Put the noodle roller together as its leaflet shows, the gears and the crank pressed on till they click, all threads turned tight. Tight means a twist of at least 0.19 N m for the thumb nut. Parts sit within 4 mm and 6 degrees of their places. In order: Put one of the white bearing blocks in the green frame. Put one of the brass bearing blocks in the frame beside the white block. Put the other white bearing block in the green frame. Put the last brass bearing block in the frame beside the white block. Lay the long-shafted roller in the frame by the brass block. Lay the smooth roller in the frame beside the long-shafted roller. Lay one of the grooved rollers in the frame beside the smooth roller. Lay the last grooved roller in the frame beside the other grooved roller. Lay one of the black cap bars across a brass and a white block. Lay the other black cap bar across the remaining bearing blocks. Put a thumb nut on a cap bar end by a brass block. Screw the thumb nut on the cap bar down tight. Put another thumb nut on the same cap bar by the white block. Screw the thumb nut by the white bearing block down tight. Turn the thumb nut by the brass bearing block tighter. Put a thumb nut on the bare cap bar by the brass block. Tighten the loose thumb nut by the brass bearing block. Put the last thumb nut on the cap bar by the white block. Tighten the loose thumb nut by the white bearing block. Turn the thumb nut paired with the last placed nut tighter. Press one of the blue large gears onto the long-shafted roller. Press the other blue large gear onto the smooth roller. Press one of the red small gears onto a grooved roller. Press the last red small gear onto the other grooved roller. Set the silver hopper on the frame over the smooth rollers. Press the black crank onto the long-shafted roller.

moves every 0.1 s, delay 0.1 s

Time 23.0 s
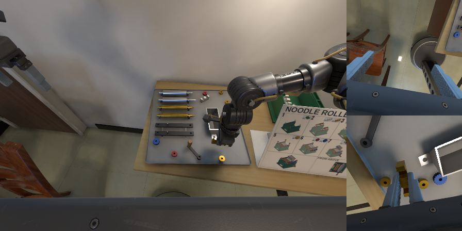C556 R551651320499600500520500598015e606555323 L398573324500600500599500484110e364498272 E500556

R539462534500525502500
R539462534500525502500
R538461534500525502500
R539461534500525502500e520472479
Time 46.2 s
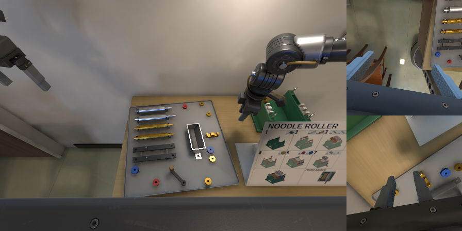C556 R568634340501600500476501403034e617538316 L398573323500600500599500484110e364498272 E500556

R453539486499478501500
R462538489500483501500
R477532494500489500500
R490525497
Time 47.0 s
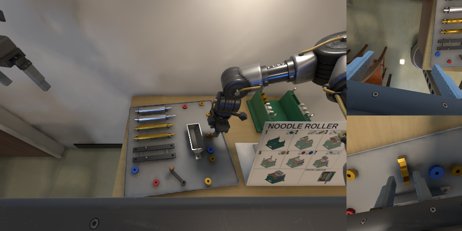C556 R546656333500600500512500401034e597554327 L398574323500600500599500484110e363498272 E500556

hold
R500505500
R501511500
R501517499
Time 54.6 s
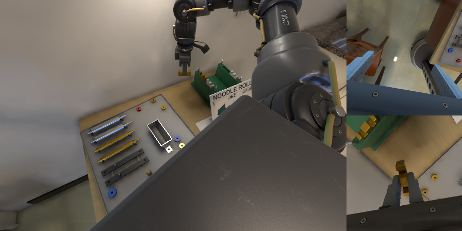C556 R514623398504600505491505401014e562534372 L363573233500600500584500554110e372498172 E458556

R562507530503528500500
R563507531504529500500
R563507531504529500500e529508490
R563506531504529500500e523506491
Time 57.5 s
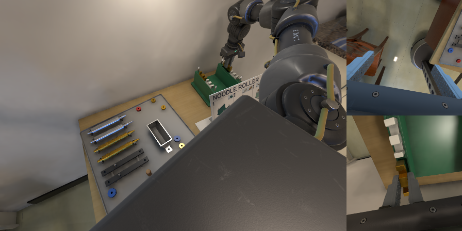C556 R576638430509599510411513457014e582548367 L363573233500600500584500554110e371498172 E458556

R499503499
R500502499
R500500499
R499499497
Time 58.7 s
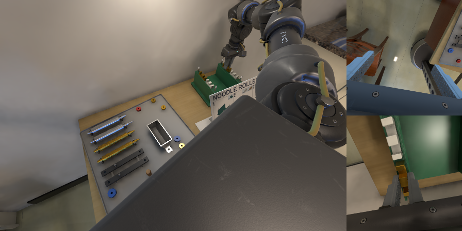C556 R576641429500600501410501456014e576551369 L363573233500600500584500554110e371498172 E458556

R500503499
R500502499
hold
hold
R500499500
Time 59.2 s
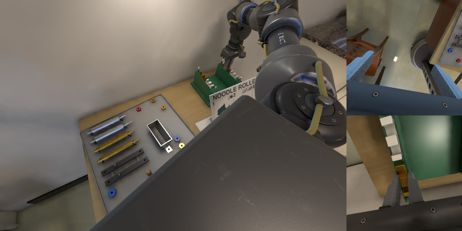C556 R576642430500600501410501456014e575552370 L363573233500600500584500554110e371498172 E458556

hold
hold
hold
R500500499500500500513
hold
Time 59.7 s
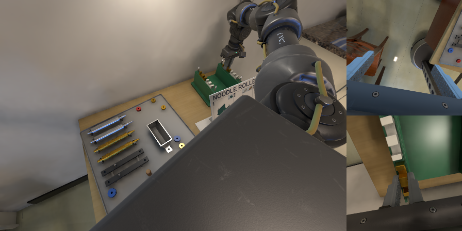C556 R576642430500600501410501456014e574552370 L363573233500600500584500554110e371498172 E458556

hold
hold
hold
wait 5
R500491499
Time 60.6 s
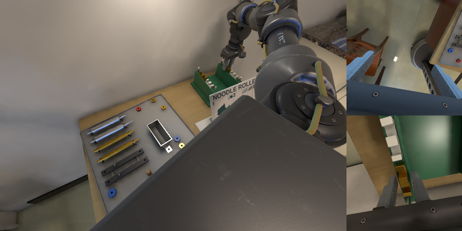C556 R576642429500600501410501456027e574552370 L363573233500600500584500554110e371498172 E458556

R499483498500501500500
R492480493500503501500
R482483487500505500503
R468488478500508500500
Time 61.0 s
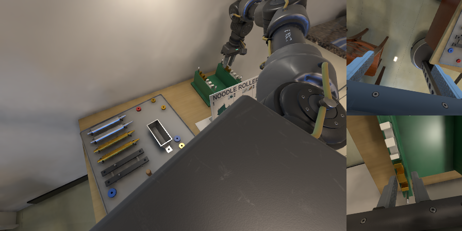C556 R574636428500600501409500458027e577549369 L363573233500600500584500554110e371498172 E458556

R457493470500512500500
R450496465500514500500
R446496463499515500500
R445496462499515501500
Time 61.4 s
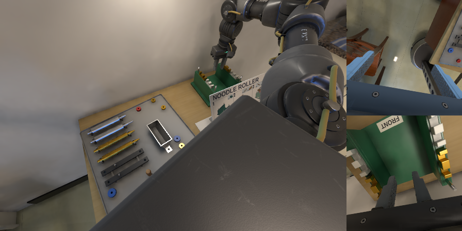C556 R556633416501600501404501474030e585547365 L363573233500600500584500554110e371498172 E458556

R445497461499515501504e493496503
R445497461499515501500e483492507
R445497462499515500500e476489510
R444499463499515500500e470491512
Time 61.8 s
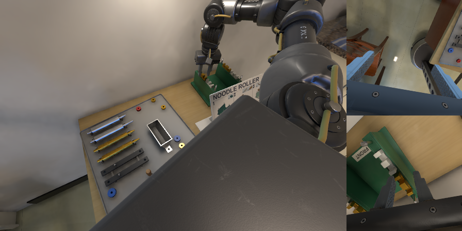C556 R535631400500600501400500494034e583545366 L363573233500600500584500554110e372498172 E458556

R444501463499515500503e467494512
R444502464499515501500e460493512
R443503464499515501500e454492512
R443504464499515501500e448493510
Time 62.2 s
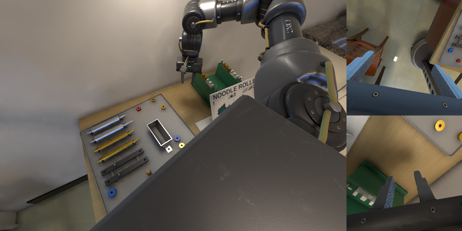C556 R512631386500600501401500515037e570542371 L363573233500600500584500554110e372498172 E458556

R443506465499515500500
R443506467500515500500
R442506467500515500503
R443510468500515501500
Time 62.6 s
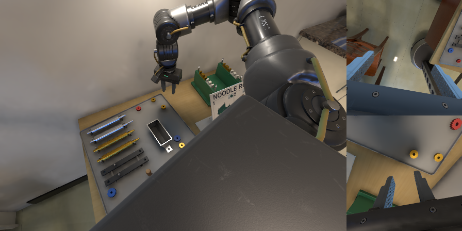C556 R490633372501600501406500535037e548540374 L363572233500600500584500554110e372497172 E458556

R442511468499515501504
R442511469500515501500e438508491
R442511470500515500500
R442512470500515500500
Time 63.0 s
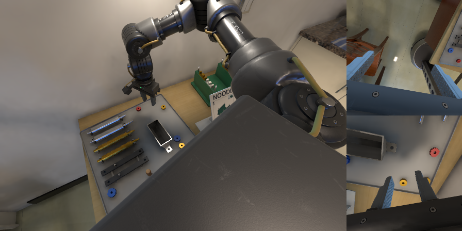C556 R467638359500600500416500554041e523544373 L363573233500600500584500554110e372498172 E458556

R442513469500515500500
R442511469500515501503e442506474
R443511470500514501500e443502469
R444511471500514501500e446505465
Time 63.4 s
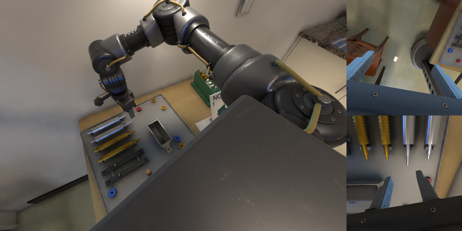C556 R443644347501600500429501571044e499549364 L363574233500600500584500554110e372498172 E458556

R446511472500514500500e449513463
R455513476500512500500
R467516482501508501500
R481518490501504501500
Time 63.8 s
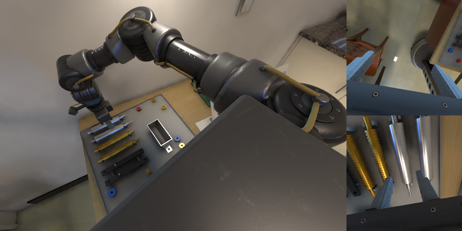C556 R423648336501600500443501582044e478553349 L363573233500600500584500554110e372498173 E458556

R493518496500502501500
R499512500
hold
hold
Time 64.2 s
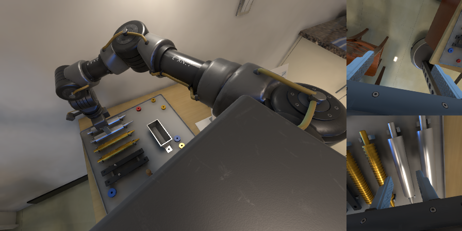C556 R420654334500600500445500584044e473558344 L363573233500600500584500554110e372498172 E458556

hold
R501505499
R502512499
R502519499
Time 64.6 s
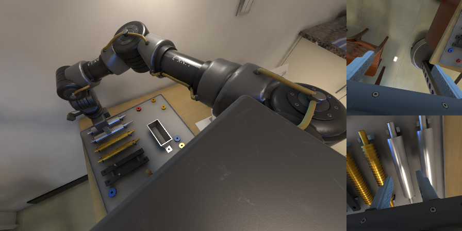C556 R420655334500600500445500584044e474559344 L363573233500600500584500554110e372498173 E458556

R501521500
R501519499
R501515499
R500508499501499500500
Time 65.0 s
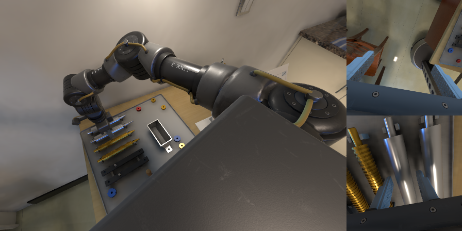C556 R420663334500600500445500584044e473564343 L363573233500600500584500554110e372498172 E458556

hold
hold
R500500501500500500460
R500500501500500500460
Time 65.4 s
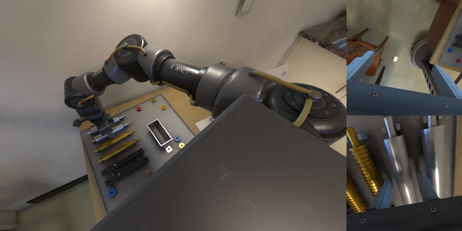C556 R420664334500600501445500583044e473566342 L363573233500600500584500554110e372498172 E458556

R500500500500500500460
R501500499500500500467
hold
hold
R500500500
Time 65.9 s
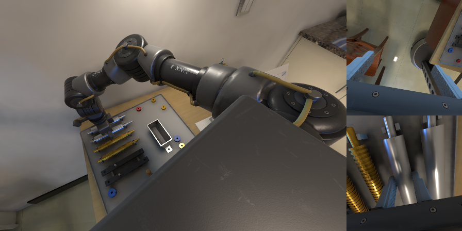C556 R420664334500600501445500583030e473566342 L363573233500600500584500554110e372498172 E458556

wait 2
R500490500
R502480501
R510472506
R523469511500501500500
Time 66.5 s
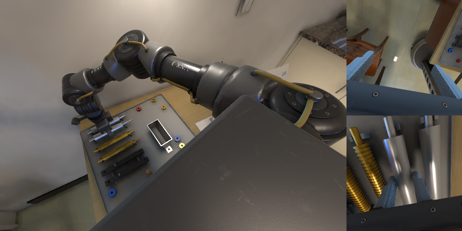C556 R421660334500600501444500583030e474563343 L363573233500600500584500554110e372498172 E458556

R538472520e534476534
R550475527499502500500e546477540 Le500498500
R557478531e554480540
R560478531500502500500e558480537
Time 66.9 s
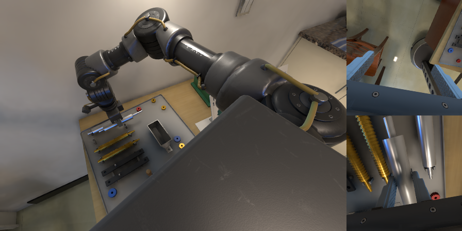C556 R437650343500600500446500584030e486555356 L363574233500600500584500554110e372498172 E458556

R560477531
R560477531500502499500
R560477531
R559477531500502500500
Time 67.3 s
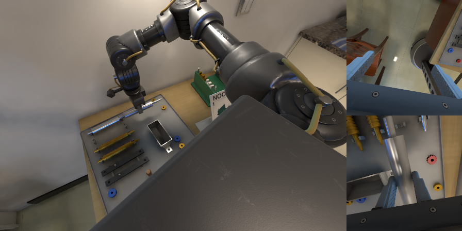C556 R460641355500600501448499585030e510548369 L363573233500600500584500554110e372498172 E458556

R560477532500502500500e566483512
R560478532e563484506
R560479533500501499500e563483502
R559482533500502500500e560481497
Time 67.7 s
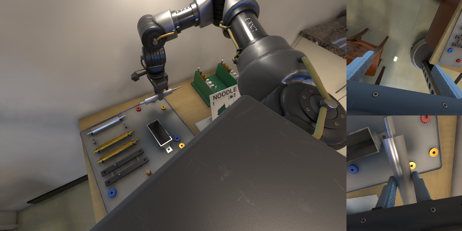C556 R484633368500600501450499586030e536541374 L363573233500600500584500554110e372498172 E458556

R558484535e558486494
R557487537500502500500e554493491
R557490539500502499500e550499490
R557493541e545502489
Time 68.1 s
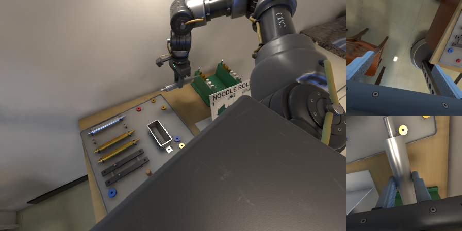C556 R507627383500600500452500588030e560536372 L363573233500600500584500554110e372497172 E458556

R555495542500502499500e537504490
R555499543e530506491
R553501544501502500500e521506493
R552503545
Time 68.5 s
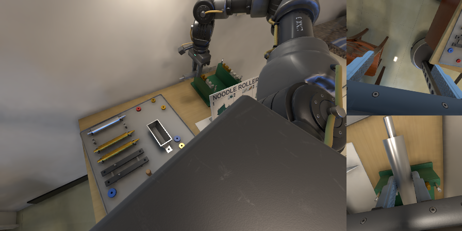C556 R529626400500600500453500589030e575538368 L363573233500600500584500554110e372498172 E458556

R551503545501502499500
R549504543
R542506537501502499500
R532509529
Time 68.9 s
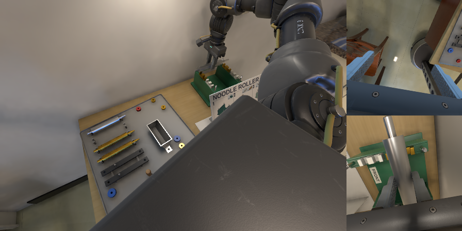C556 R549628418500600500455500590030e579540367 L363573233500600500584500554110e372498172 E458556

R518514517
R507516508
R500511502
R499503500
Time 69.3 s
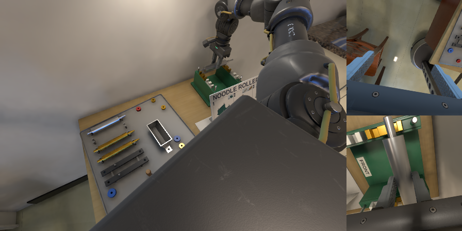C556 R556635424501600500456500590030e576544369 L363573233500600500584500554110e372498172 E458556

hold
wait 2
R500499500
R499501500
R499503500
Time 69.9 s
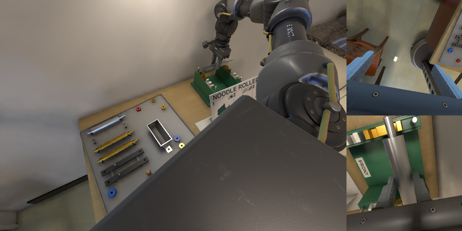C556 R556635424501600501456500590030e575545369 L363573233500600500584500554110e372498172 E458556

R499503500
R500503500499500500500
R500502500
R500501499
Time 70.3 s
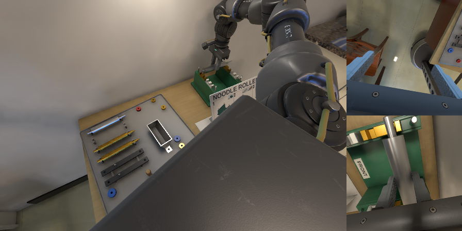C556 R556637424501600500456500590030e574546370 L363573233500600500584500554110e372498172 E458556

R499500499
R500500499
R500501500
R500502500
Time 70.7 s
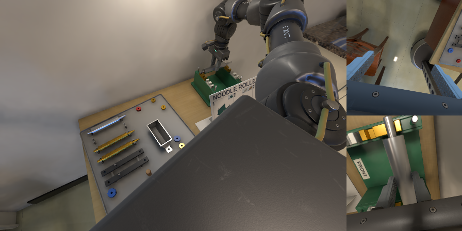C556 R556638424501600500456501590030e574546370 L363573233500600500584500554110e372498172 E458556

R499503500
R500503499
R500503499
R500503499
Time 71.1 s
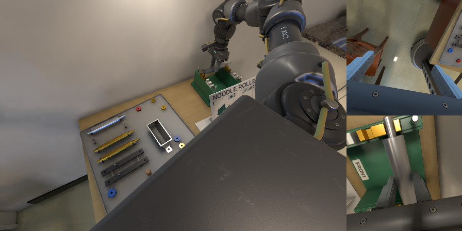C556 R556640424501600500456501590030e573547370 L363573233500600500584500554110e372498172 E458556

R500503500
R500502500
R500501499
R500500499
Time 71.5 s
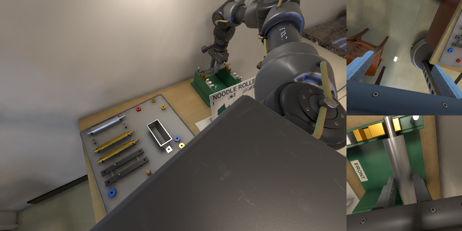C556 R556642425501600500456500590030e573548370 L363573233500600500584500554110e372498172 E458556

hold
hold
R500499500
hold
hold
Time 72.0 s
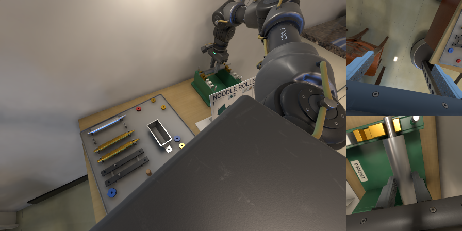C556 R556642425501600500456500590030e573548370 L363573233500600500584500554110e372498172 E458556

hold
R500498500
hold
hold
hold
R500500499500500500513
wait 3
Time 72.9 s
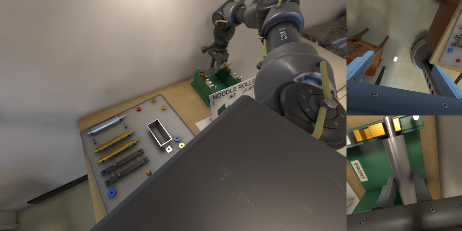C556 R556642425501600500456501590038e573548370 L363573233500600500584500554110e372498172 E458556

R500500500
hold
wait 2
R500490500
R499482498
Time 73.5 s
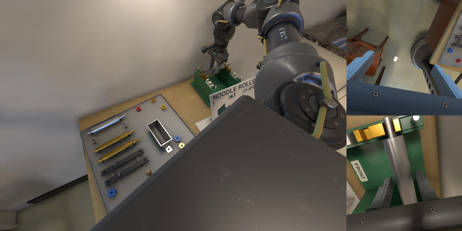C556 R556642425501600500456501590043e573548370 L363573233500600500584500554110e372498172 E458556

R492476492501500500500
R483478484
R469483473500499500500
R458490464
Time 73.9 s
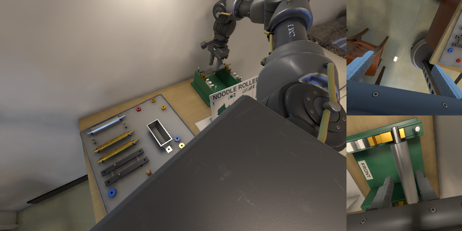C556 R553634422501600501456500590043e577544369 L363573233500600500584500554110e372498172 E458556

R451494457499498500500
R448495455500498500503
R446495454
R445496454499499500500
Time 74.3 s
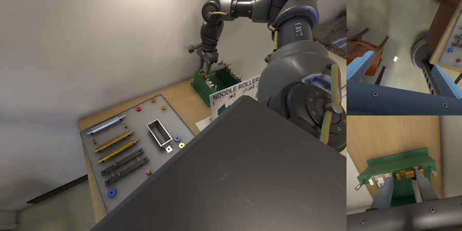C556 R535630406501600501454500589043e578543368 L363573233500600500584500554110e372498172 E458556

R444499456498498500500e469493510
R442501459499498501500e460486510
R440502461499498501500e452487510
R439504463e446493509
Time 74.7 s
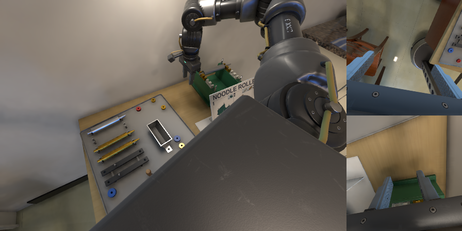C556 R513630388501600501452500588046e566540372 L363573233500600500584500554110e372498172 E458556

R438507466499499500500e440499507
R438508469499498500503
R437510472
R435511474500498501500
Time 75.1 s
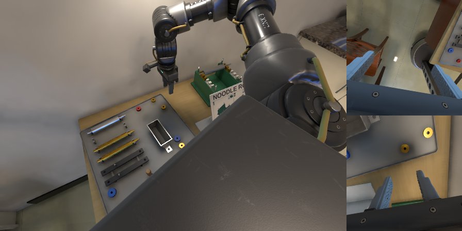C556 R489632374501600500451500587046e543538374 L363573233500600500584500554110e372497172 E458556

R435513475
R435513476500498501500e435509486
R436513476e437508482
R435512476500498501500
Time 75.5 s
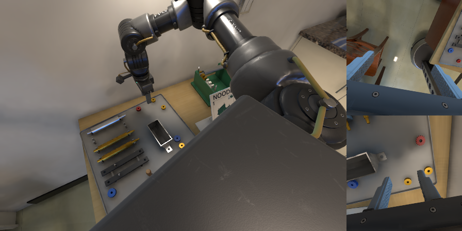C556 R463636364501600500449500586049e517542371 L363573233500600500584500554110e372497172 E458556

R436512476
R436513477500498501500
R436513477
R438513478
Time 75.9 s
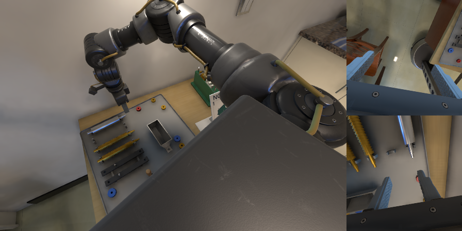C556 R437642354500600499447501585049e492547360 L363573233500600500584500554110e372498172 E458556

R447514480501499500500
R460516485
R477518492500499501500
R490519498500499501500
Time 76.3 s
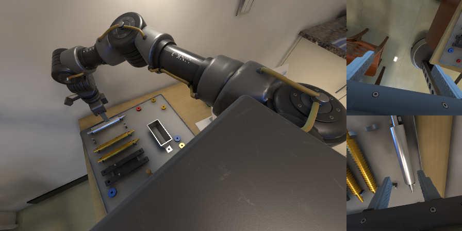C556 R415648346501600500446501584049e471555342 L363573233500600500584500554110e372498173 E458556

R499513502
hold
hold
hold
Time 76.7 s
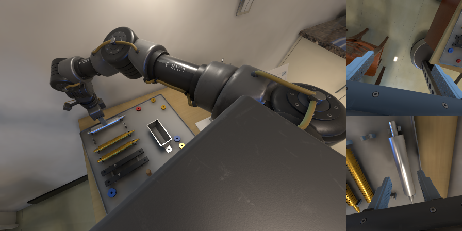C556 R413653345500600500445501583049e468559337 L363573233500600500584500554110e372498172 E458556

R500506500
R500513500
R500520500
R500521500501500500500
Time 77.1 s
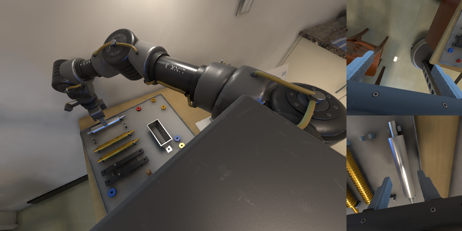C556 R412655345500600500445500583049e468561337 L363573233500600500584500554110e372498173 E458556

R500519499
R500515499
R500508501
hold
